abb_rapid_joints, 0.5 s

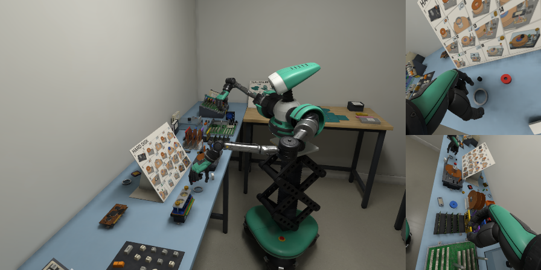R joints 130 114 -89 125 108 -87 -14, 330 -401 224, 0 0 -100, 87 49 0, 12, tips 15 33 124, 24 60 125, 6 61 125, -10 40 66, -21 40 59. L joints 85 41 -75 70 61 -60 30, 692 245 50, -1 0 -100, -100 4 1, 42, tips 15 -8 124, 15 -86 126, 6 -44 75, -10 -40 66, -22 -40 60. Torso joints 230. Base. Camera 968 1363 762, -24 -90 -37, -96 27 -2
T_ROB_R: MoveAbsJ [130.4,113.8,-88.7,125.0,107.6,-86.9,-13.6], vmax, fine, tool0;
T_ROB_R: g_MoveTo 12.1;
T_ROB_R: Set_thumb [14.8,33.3,124.4];
T_ROB_R: Set_index [23.8,60.4,125.3];
T_ROB_R: Set_middle [6.3,60.5,124.9];
T_ROB_R: Set_ring [-10.1,40.3,66.1];
T_ROB_R: Set_little [-21.3,39.5,59.0];
T_ROB_L: MoveAbsJ [84.5,40.7,-74.7,69.9,61.1,-59.7,29.5], vmax, fine, tool0;
T_ROB_L: g_MoveTo 41.5;
T_ROB_L: Set_thumb [15.1,-8.1,124.1];
T_ROB_L: Set_index [15.3,-85.5,125.7];
T_ROB_L: Set_middle [6.1,-43.8,74.6];
T_ROB_L: Set_ring [-9.8,-40.4,66.3];
T_ROB_L: Set_little [-21.6,-39.6,59.6];
Set_torso [230.1];
Set_base [0.0,0.0,0.0];

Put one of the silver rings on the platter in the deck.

T_ROB_R: MoveAbsJ [130.4,113.7,-88.8,125.0,107.6,-86.9,-13.7], vmax, fine, tool0;
T_ROB_R: g_MoveTo 11.9;
T_ROB_R: Set_thumb [14.7,33.3,124.4];
T_ROB_R: Set_index [23.9,60.7,125.5];
T_ROB_R: Set_middle [6.2,61.3,125.0];
T_ROB_R: Set_ring [-10.2,40.3,66.2];
T_ROB_R: Set_little [-21.0,39.5,59.1];
T_ROB_L: MoveAbsJ [84.4,39.5,-74.9,67.5,59.5,-59.2,30.9], vmax, fine, tool0;
T_ROB_L: Set_thumb [15.3,-8.1,124.1];
T_ROB_L: Set_index [15.5,-85.7,125.3];
T_ROB_L: Set_middle [6.1,-43.6,74.2];
T_ROB_L: Set_ring [-9.8,-40.4,66.4];
T_ROB_L: Set_little [-21.4,-39.6,59.2];
